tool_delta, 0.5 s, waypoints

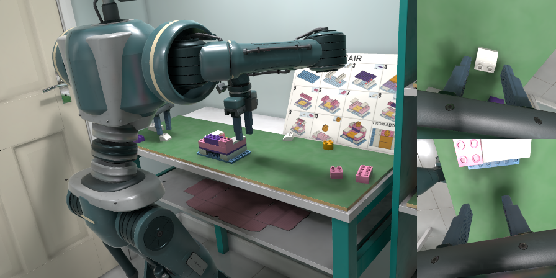R 56 421 1151, 0 100 0, 61 0 79, 44. L -229 475 1449, 0 100 0, -53 0 -85, 44. Base. Camera 531, -4 35 94, 99 12 0

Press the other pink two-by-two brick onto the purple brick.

R300514521500500460500 L500500500 B500500500
